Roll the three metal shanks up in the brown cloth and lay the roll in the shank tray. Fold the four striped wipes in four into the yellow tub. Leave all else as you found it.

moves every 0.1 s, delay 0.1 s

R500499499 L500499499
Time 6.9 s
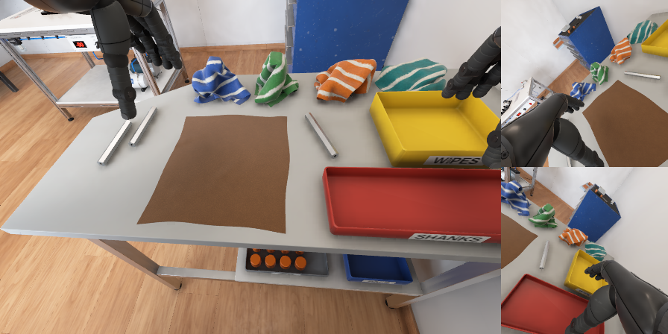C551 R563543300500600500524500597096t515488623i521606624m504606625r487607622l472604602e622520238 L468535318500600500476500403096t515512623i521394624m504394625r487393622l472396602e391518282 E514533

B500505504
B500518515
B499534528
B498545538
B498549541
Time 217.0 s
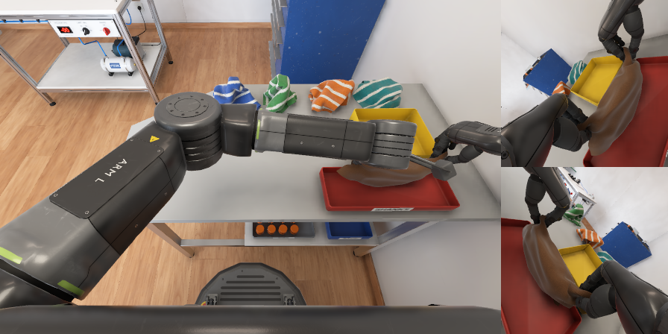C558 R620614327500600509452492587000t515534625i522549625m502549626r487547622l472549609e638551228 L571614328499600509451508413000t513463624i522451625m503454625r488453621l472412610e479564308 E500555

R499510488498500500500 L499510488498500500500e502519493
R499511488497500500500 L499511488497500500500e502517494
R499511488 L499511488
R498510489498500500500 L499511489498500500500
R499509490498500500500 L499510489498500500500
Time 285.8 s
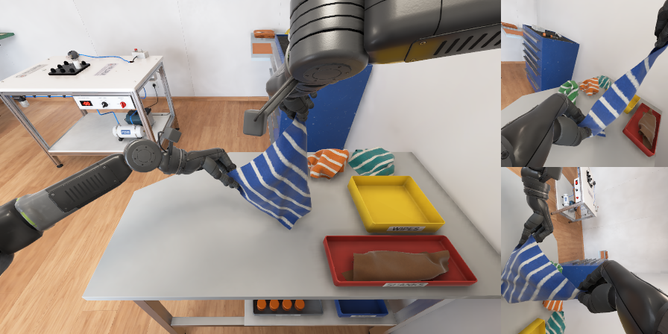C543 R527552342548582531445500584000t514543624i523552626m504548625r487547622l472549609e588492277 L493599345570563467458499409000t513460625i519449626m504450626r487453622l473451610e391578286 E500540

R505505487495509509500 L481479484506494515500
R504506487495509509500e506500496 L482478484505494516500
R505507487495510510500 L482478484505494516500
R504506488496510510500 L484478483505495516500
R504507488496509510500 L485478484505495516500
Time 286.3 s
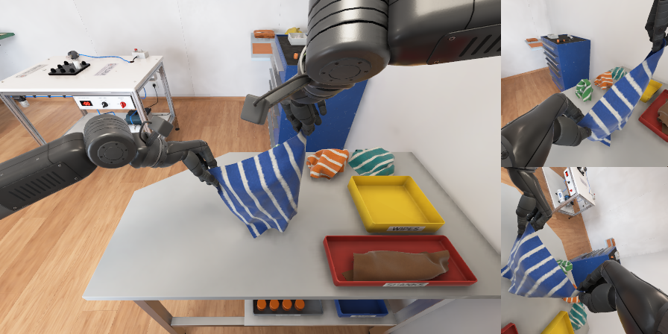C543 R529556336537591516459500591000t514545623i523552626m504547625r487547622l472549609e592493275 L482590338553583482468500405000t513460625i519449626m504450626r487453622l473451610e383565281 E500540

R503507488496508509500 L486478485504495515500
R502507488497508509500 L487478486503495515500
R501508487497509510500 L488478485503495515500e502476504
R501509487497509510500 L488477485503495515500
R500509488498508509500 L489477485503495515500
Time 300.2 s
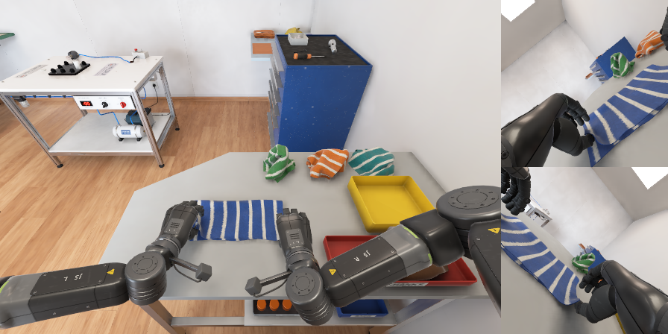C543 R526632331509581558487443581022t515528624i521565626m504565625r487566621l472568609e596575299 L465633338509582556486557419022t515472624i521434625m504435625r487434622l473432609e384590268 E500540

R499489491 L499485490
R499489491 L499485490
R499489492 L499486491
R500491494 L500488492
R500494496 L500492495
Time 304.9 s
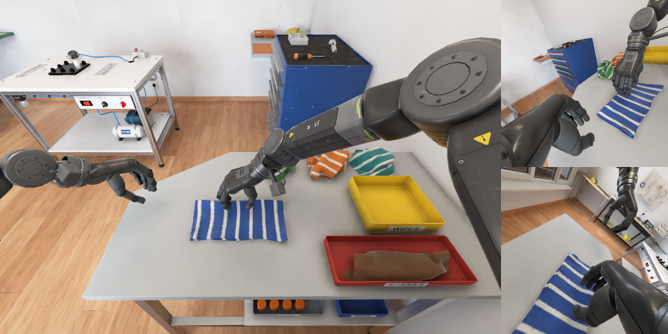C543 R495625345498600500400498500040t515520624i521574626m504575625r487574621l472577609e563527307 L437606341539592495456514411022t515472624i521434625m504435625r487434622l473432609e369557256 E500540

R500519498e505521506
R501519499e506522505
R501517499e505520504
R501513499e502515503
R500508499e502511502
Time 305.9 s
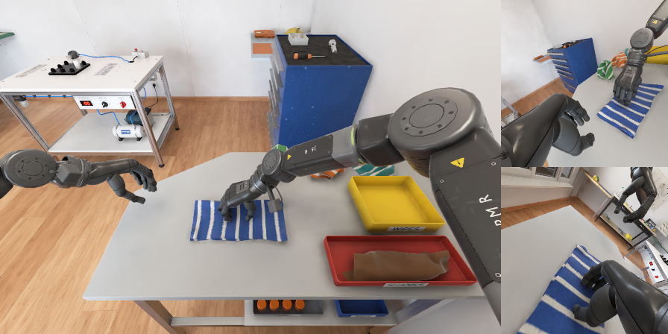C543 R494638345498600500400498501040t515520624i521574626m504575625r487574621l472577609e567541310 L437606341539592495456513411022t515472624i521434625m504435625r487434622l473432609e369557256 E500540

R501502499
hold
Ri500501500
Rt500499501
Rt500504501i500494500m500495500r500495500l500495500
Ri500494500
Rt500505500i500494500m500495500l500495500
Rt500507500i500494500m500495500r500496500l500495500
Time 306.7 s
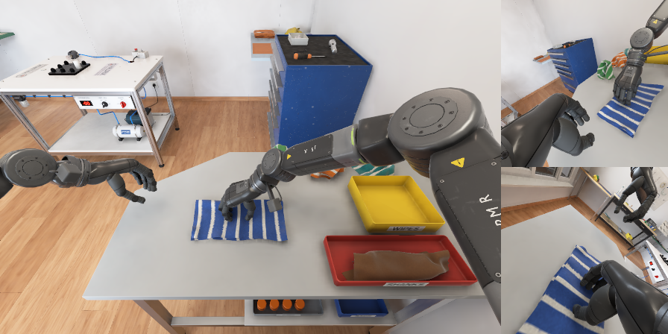C543 R494638345499600500400499501035t515521625i521570626m504571625r487571621l472573609e567541311 L437606342539592495456514411022t515472624i521434625m504435625r487434622l473432609e369557256 E500540

Ri500494500m500495500r500496500l500495500
R501502498500499501500t500507500i500494500m500495500r500496500l500495500
Rt500507499i500494500m500495500r500496500l501494500
Rt500507499i500494500m500495500r500496500l501494500
Rt500507500i500493500m500495500r500496500l500494500
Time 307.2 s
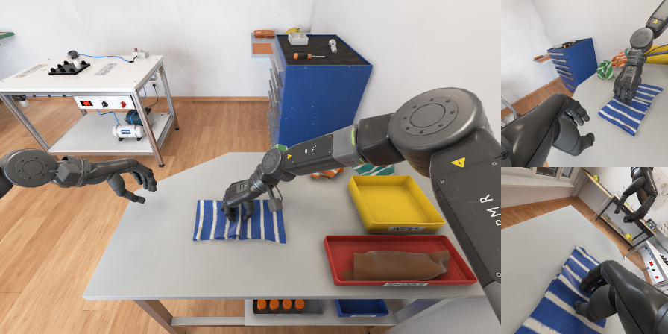C543 R494638345498600500400498500021t515527625i521561626m504564625r487565621l472565609e567541311 L437606342539592495456514411022t515472624i521434625m504435625r487434622l473432609e369557256 E500540

Rt500505500i500493500m500495500r500496500l500495500
R501502499500500500500t500505500i500493499m500495500r500496500l500495500
Rt500506500i500492499m500495500r500496500l500494500
Rt500507500i500493499m500495500r500495500l500494500
Rt500503500m500494500r500495500l500494500
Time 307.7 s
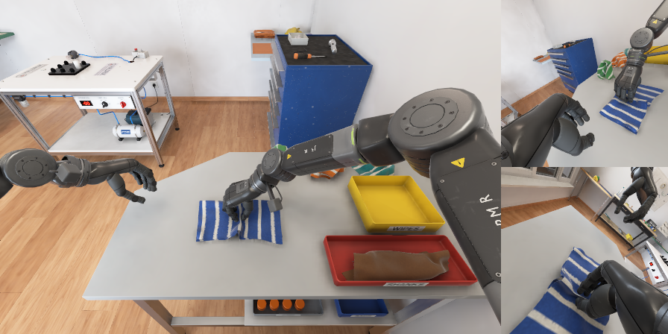C543 R494638345498600500400498500006t515533625i521552626m504556626r487559621l472556609e567541311 L436606342539592495456514411022t515472624i521434625m504435625r487434622l473432609e369557256 E500540

R501503498t500502499m500494500r500495500l500495500
Ri500498499m500493499r500495500
Rt500510497i500497499m500498498r500493500
Rt501519495i499494498m500497498
Rt502527491i499490496m500496497
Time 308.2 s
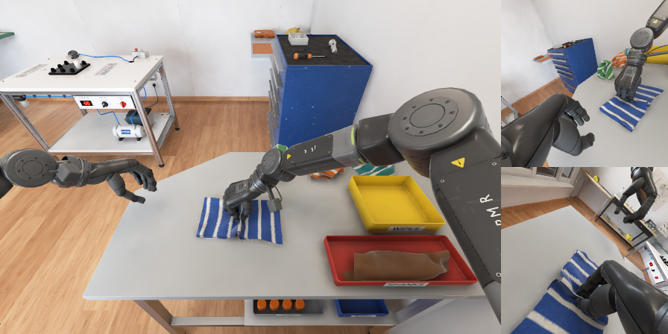C543 R494637345498600500400498500002t515532625i521548625m504551626r487550622l472549610e567541311 L437606342539592495456514411022t515472624i521434625m504435625r487434622l473432609e369557256 E500540

Rt502528490i498488495m500494497
hold
hold
hold
hold
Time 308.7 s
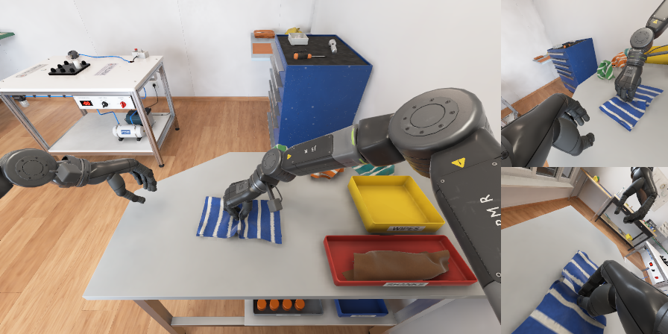C543 R494637345498600500400498500000t513536625i517550625m503552626r487547622l472549610e567541311 L437606342539592495456514411022t515472624i521434625m504435625r487434622l473432609e369557256 E500540

R502500499
R502497499
R501493499e503497499
R501489499e504496499
R501485499e505493498
R501482499e505494499
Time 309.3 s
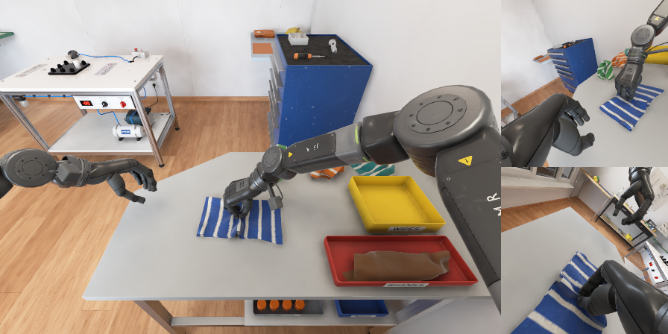C543 R494635344498600500400498500000t513536625i517550625m503552626r487547622l472549610e568540310 L437606341539592495456514411022t515472624i521434625m504435625r487434622l473432609e369557255 E500540

R500481499500500499500e507494498 L501499499
R501482499e506494498
R501480499e505492498
R501479499e506491497
R501478499e507493497
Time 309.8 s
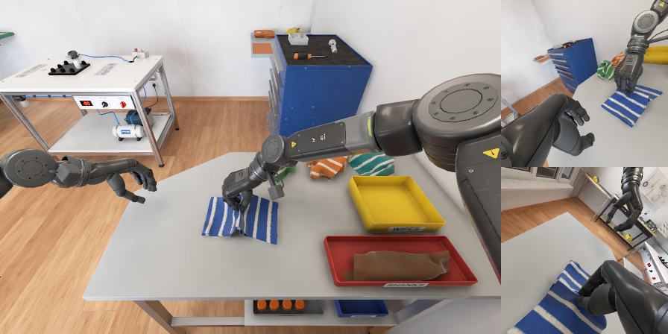C543 R494627344499600500400499500000t513536625i517550625m503552626r487547622l472549610e571536309 L437606342539592495456514411022t515472624i521434625m504435625r487434622l473432609e369557255 E500540

R501475500e509493497
R502474500
R502472500
R503473500500500499500
R502475499
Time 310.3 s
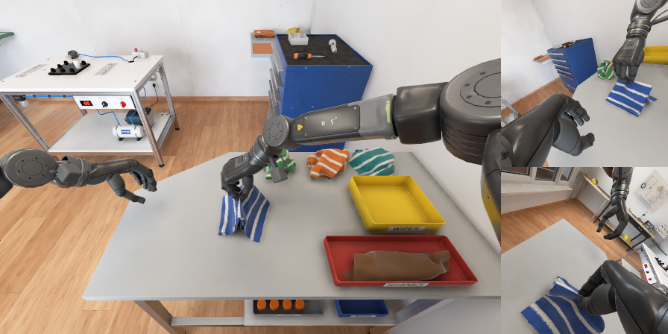C543 R495613345499600500400499500000t513536625i517550625m503552626r487547621l472549610e575531307 L436606341539592495456514411022t515472624i521434625m504435625r487434622l473432609e369557255 E500540

R503478500
R504480500
R507482501
R508483501
R510485502
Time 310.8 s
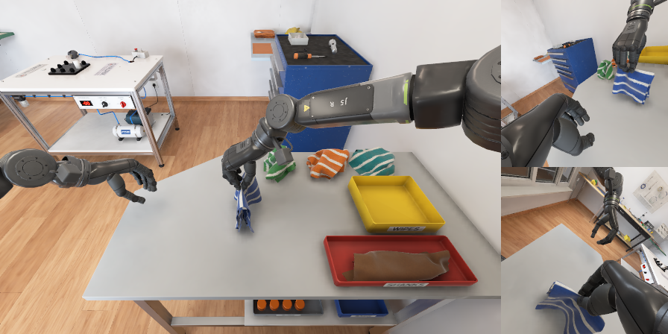C543 R497603345500600500400500500000t513536625i517550625m503552626r487547621l472549610e577525305 L437607341539592495456513411022t515472624i521434625m504435625r487434622l473432609e369557256 E500540

R511486502
R510488502
R508491501
hold
hold
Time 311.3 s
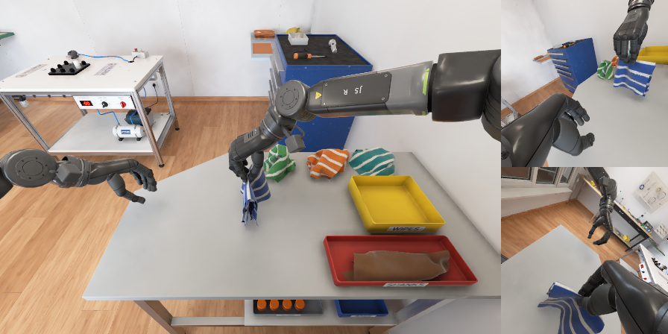C543 R501598346500600500400500500000t513536625i517550625m503552626r487547621l472549610e580522303 L436606341539592495456514411022t515472624i521434625m504435625r487434622l473432609e369557256 E500540

hold
R501499499
hold
hold
R502499499
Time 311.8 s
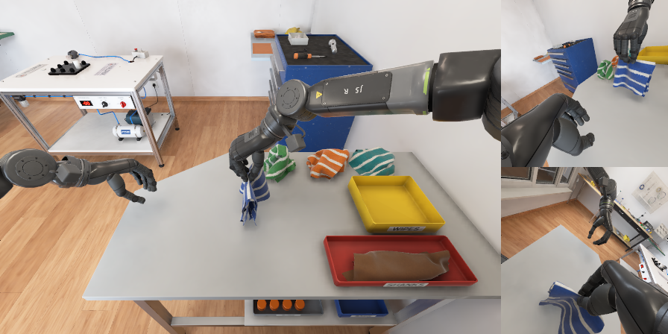C543 R501597347500600500400500500000t513536625i517550625m503552626r487547621l472549610e580522303 L436606341539592495456513411022t515472624i521434625m504435625r487434622l473432609e369557256 E500540

hold
hold
hold
hold
hold
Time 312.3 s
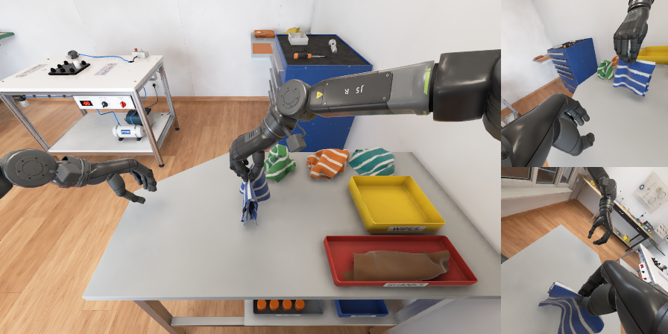C543 R501598347500600500400500500000t513536625i517550625m503552626r487547621l472549610e580522303 L436606341539592495456514411022t515472624i521434625m504435625r487434622l473432609e369557256 E500540

hold
hold
R508500501
R516500503
R526501505
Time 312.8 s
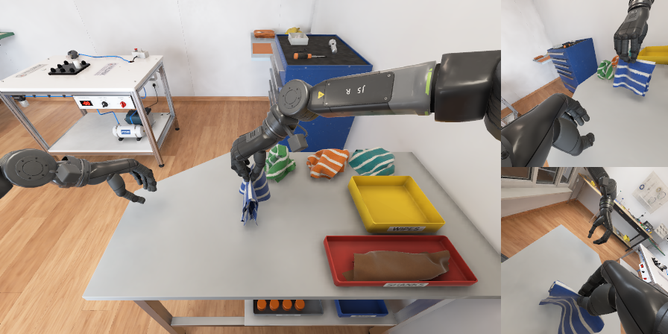C543 R503598347500600500400500500000t513536625i517550625m503552626r487547621l472549610e581522302 L436607341539592495456514411022t515472624i521434625m504435625r487434622l473432609e369557256 E500540

R532501506
R537502507500501500500
R540502508
R542502508
R543502507
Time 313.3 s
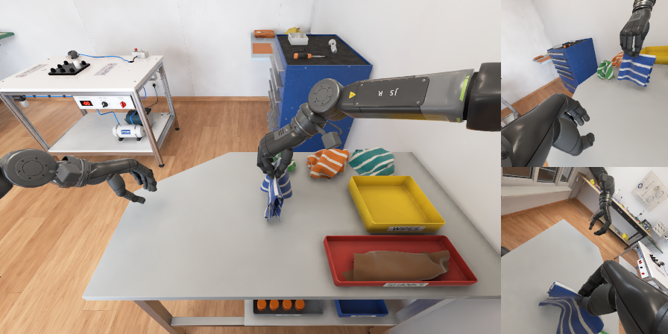C543 R520599351500600500400500501000t513536625i517550625m503552626r487547621l472549610e591525300 L436606341539592495456514411022t515472624i521434625m504435625r487434622l473432609e369557256 E500540

R543502506
R542503505
R541503504
R543504503
R544504503e521513489
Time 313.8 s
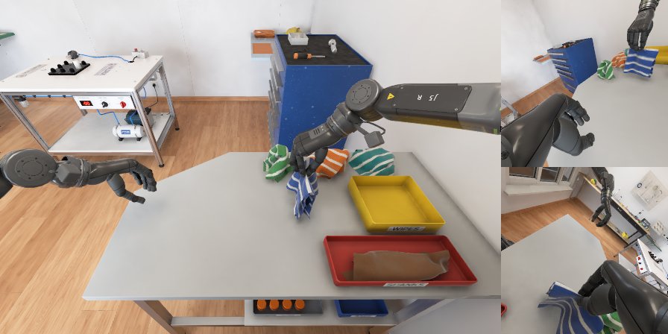C543 R541601354500600500400500501000t513536625i517550625m503552626r487547621l472549610e602529295 L436606341539592495456514411022t515472624i521434625m504435625r487434622l473432609e369557255 E500540

R545504503e521515488
R545504502
R544505502
R540504501
R537504500
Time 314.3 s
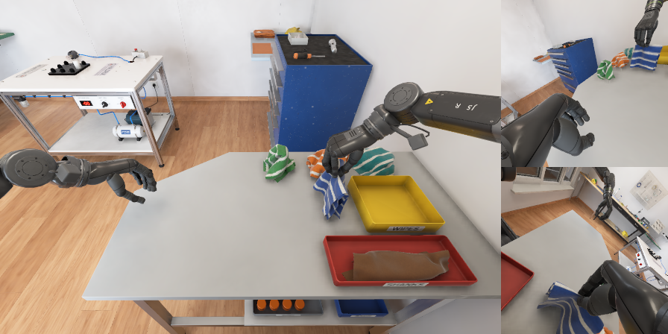C543 R563604355500600500400500501000t513536625i517550625m503552626r487547621l472549610e612536289 L436606341539592495456513411022t515472624i521434625m504435625r487434622l473432609e368557256 E500540

R534503500
R532502500
R532502500
R530502500
R528502499
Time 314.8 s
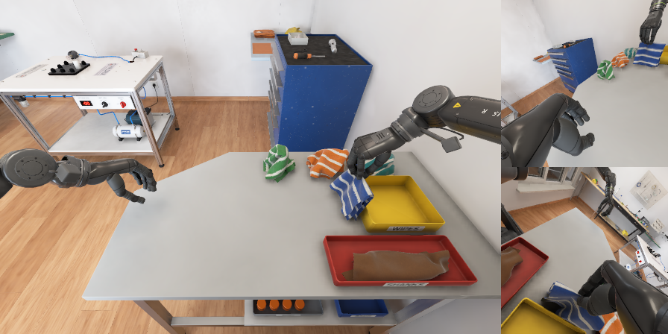C543 R580606356500600500400500501000t513536625i517550625m503552626r487547621l472549610e616539286 L436606342539592495456513411022t515472624i521434625m504435625r487434622l473432609e368557255 E500540

R526502499
R523503499
R522503499
R521504499
R520505499
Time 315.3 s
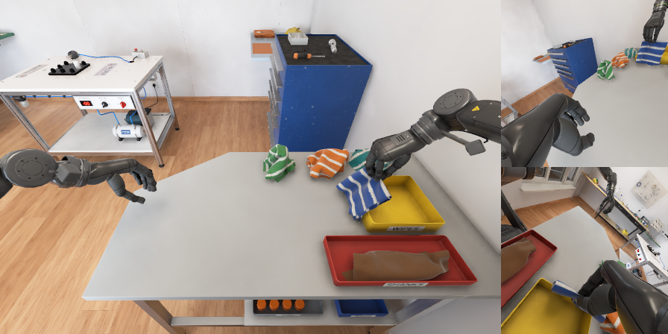C543 R591607355500600500400500501000t513536625i517550625m503552626r487547621l472549610e618542285 L436606342539592495456513411022t515472624i521434625m504435625r487434622l473432609e368557256 E500540

R519506499500500501500
R519506499
R518507499500500501500
R516507499500500501500
R514507499
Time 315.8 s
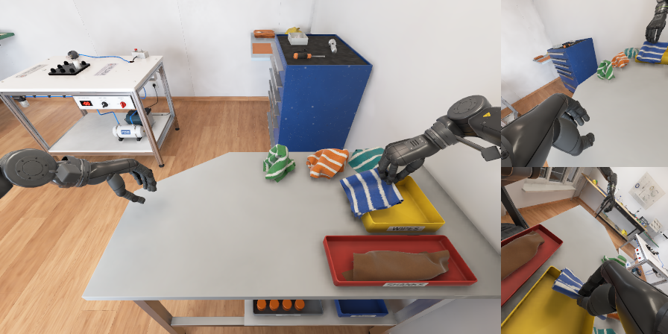C543 R602611355498600500400498501000t513536625i517550625m503552626r487547621l472549610e618546285 L436606342539592495456513411022t515472624i521434625m504435625r487434622l473432609e368557256 E500540

R512506499500500501500
R509505500
R507503500
hold
hold
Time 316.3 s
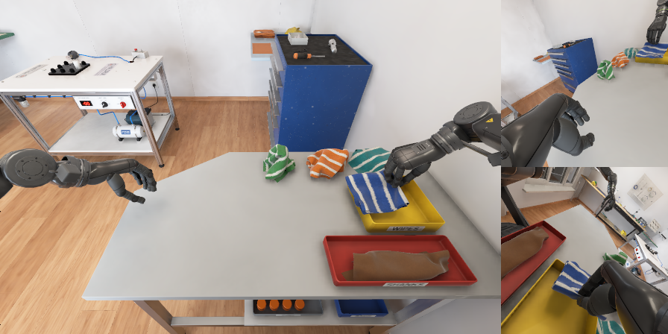C543 R607614355497600500400497501000t513536625i517550625m503552626r487547621l472549610e616550287 L436606342539592495456513411022t515472624i521434625m504435625r487434622l473432609e368557255 E500540

R500499498
hold
R500499499
hold
R500499499500500501500
R500499499
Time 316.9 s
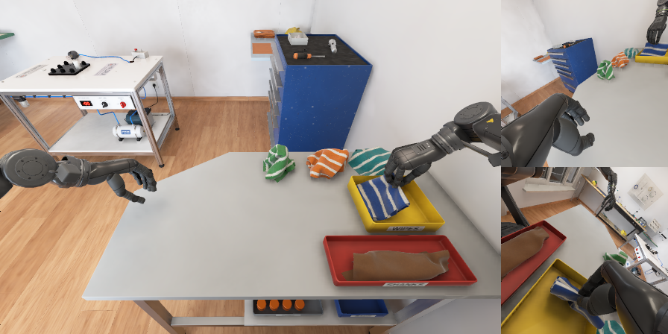C543 R607614355497600500400497501000t513536625i517550625m503552626r487547621l472549610e616550287 L436606342539592495456513411022t515472624i521434625m504435625r487434622l473432609e368557256 E500540

R502500499501500500500
R505501499
R509503498502500499500
R511504498502500499500
R513506497503500499500
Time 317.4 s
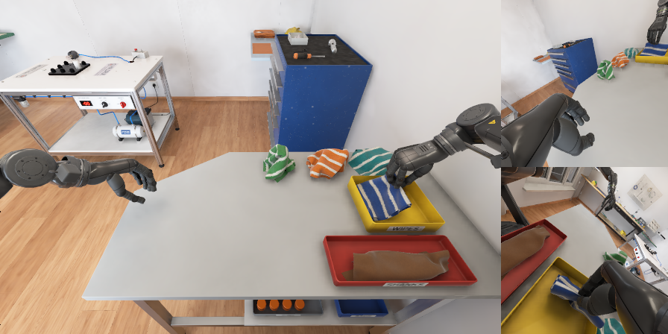C543 R609615355497600501400497501000t513536625i517550625m503552626r487547621l472549610e617551287 L436606342539592495456513411022t515472624i521434625m504435625r487434622l473432609e368557256 E500540

R514508497503500498500
R515508497503500498500
R514508498503500498500
R514509498503500498500
R513511497504501498500
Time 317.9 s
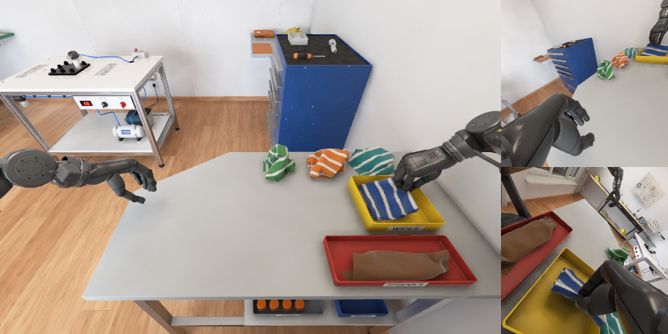C543 R615619355499600505400499501000t513536625i517550625m503552626r487547621l472549610e618553286 L436606342539592495456513411022t515472624i521434625m504435625r487434622l473432609e368557256 E500540

R513511497504501498500
R513512497504501498500
R511513498503501498500
R509513498
R506512499501500499500
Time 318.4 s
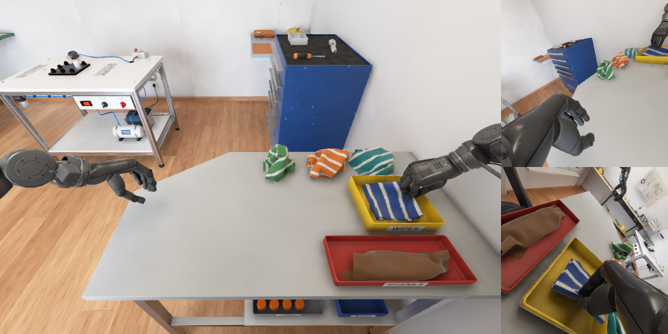C543 R623626354503599512400503502000t513536625i517550625m503552626r487547621l472549610e619556284 L436606342539592495456513411022t515472624i521434625m504435625r487434622l473432609e368557256 E500540

R505512499501500500500
R504511499501500500500
R503509499501500500500
R501505499
R500502499
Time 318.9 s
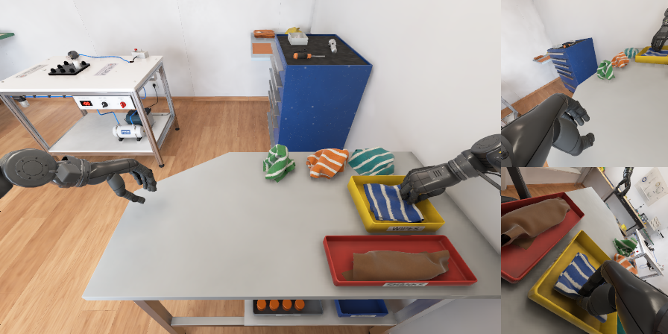C543 R625632354504599513400503503000t513536625i517550625m503552626r487547621l472549610e618561285 L436606342539592495456513411022t515472624i521434625m504435625r487434622l473432609e368557256 E500540

hold
hold
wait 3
R499498499
hold
R499498499
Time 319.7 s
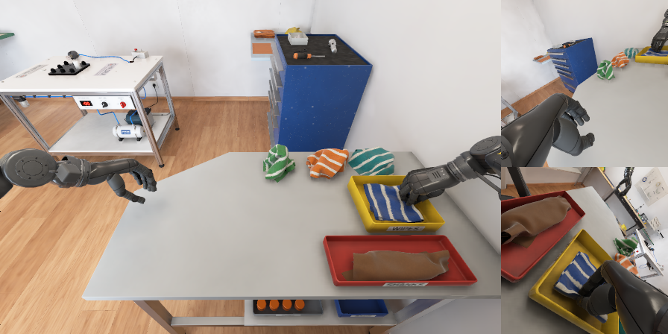C543 R625633354504599514400503503000t513536625i517550625m503552626r487547621l472549610e618561285 L436606342539592495456513411022t515472624i521434625m504435625r487434622l473432609e368557256 E500540

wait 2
R499499499
Rt504521492i503489496m501497498r500503500l500502500
R498499499t503507496i503501499m501505499r500511501l499510501
Rt502494499i502513501m501512500r500515501l499517500
R498498499t501491500i501516500m500513500r500516501l500518500
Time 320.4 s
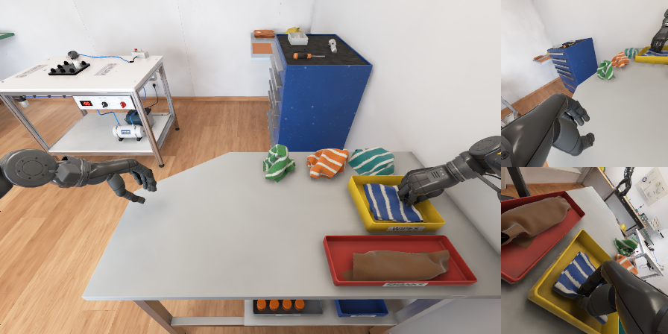C543 R625633354504599513400503503001t514536624i520551626m504555625r487554622l471555610e618561285 L436606342539592495456513411022t515472624i521434625m504435625r487434622l473432609e368557256 E500540

Rt500488501i501517499m500510501r500510499l501510499
Rt500494500i501508499
R499499500m500501500
Ri500499500
R499499499
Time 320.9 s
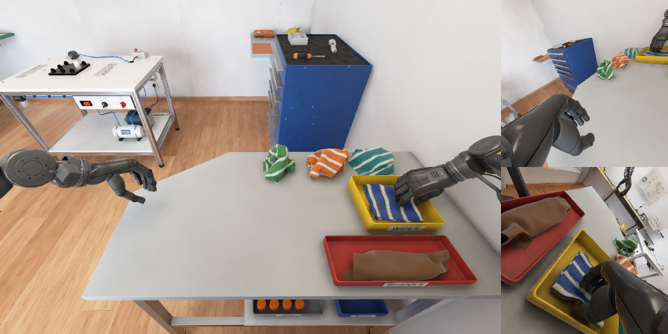C543 R624633354504599513400503503025t515527624i521567625m504566626r487567621l472568609e618560285 L436606342539592495456513411022t515472624i521434625m504435625r487434622l473432609e368557256 E500540

hold
hold
R500494499e500493500
R500489499
R499484499
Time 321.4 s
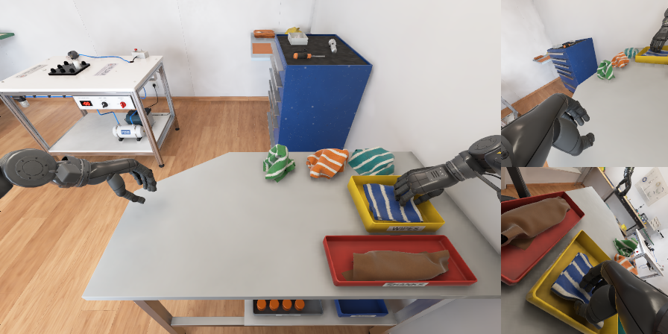C543 R624632354504599514400504503025t515527624i521566625m504566626r487567621l472568609e618559284 L436606342539592495456513411022t515472624i521434625m504435625r487434622l473432609e368557256 E500540

R499482498500500499500
R500479498
R500478499500500499500
R499480499
R498481499
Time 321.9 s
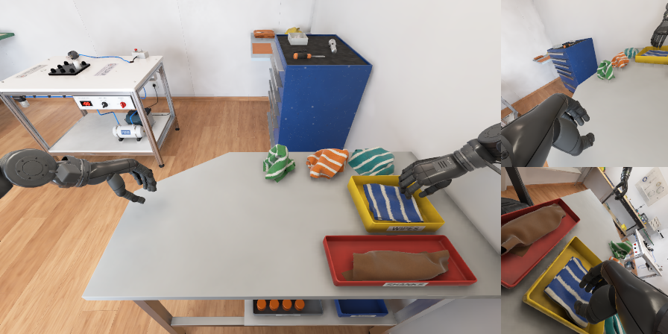C543 R624623354505599514400505503025t515527624i521566625m504566626r487567621l472568609e621553282 L436606342539592495456513411022t515472624i521434625m504435625r487434622l473432609e368557256 E500540

R497482498499501499500
R496483498
R495483498498502499500
R493483497497502500500
R493484497497502500500
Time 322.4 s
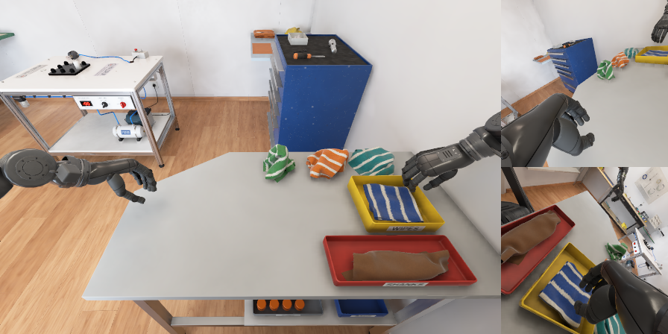C543 R623615353506599512400506504025t515527624i521566625m504566626r487567621l472568609e623548280 L436606342539592495456513411022t515472624i521434625m504435625r487434622l473432609e368557256 E500540

R493486497497502499500
R494489498497502499500
R494491498498502500500
hold
R499497499
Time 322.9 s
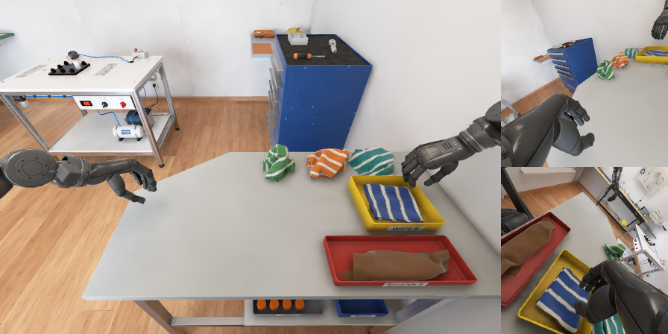C543 R619609352507600507401507508025t515527624i521566625m504566626r487567621l472568609e623544279 L436606342539592495456513411022t515472624i521434625m504435625r487434622l473432609e368557256 E500540

hold
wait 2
R496495498498502500500t500495500i500506500m500506500r500506500l500506500 L506498504501500501500t500506500i500494500m500494500r500494500l500494500
R491491497497504501500 L514496509502499502500t500512500i500488500m500488500r500489500l500489500
R487488497495506501500 L524495515503499503500t500516500i500484500m500484500r500485500l500484500
R485488497494507502500 L529494518504498503500t500517500i500484500m500484500r500484500l500484500
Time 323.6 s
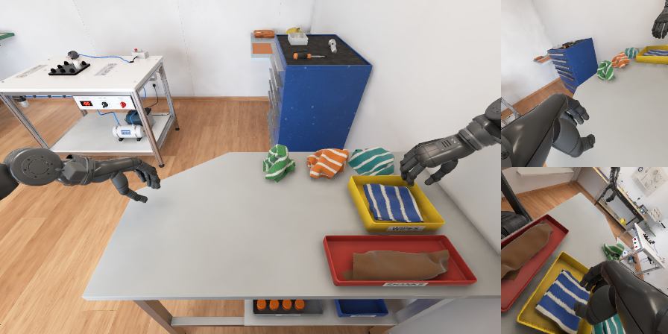C543 R617607352507600504401507510033t515523624i521571625m504571626r487571621l472573609e623543278 L439606344538592496456514411033t515477624i521429625m504429625r487428622l473427609e369557258 E500540

R483487497493508502500 L533494520504498503500
R483488496493509502500 L535494521504498504500t500506500
R483490496493509502500e502499498 L537494522504498504500
R483492496493509503500e502502498 L539493523505498504500
R482493496493509504500e501501499 L541493525505497505500
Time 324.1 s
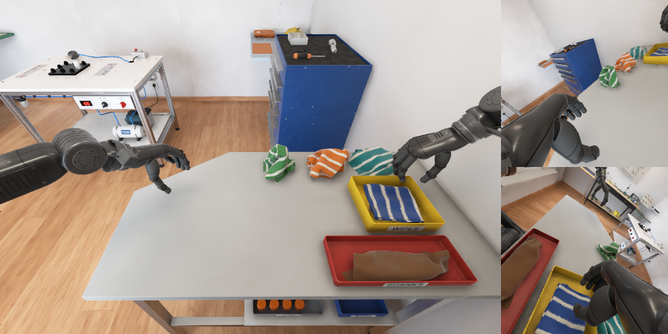C543 R609602350504600492403506524035t515522624i521572625m504572626r487573621l472574609e623540277 L455604354532595503458517411066t515494624i521413625m504413625r487413622l472410609e377557274 E500540

R482493496492510504500e500499500 L544493526505497505500
R481494495492510504500 L546494527504497505500
R480494495492510505500 L547494527504497505500e541496539
R481495495492511505500 L547494526505496505500e543495536
R481496495491511506500 L546495525505497505500
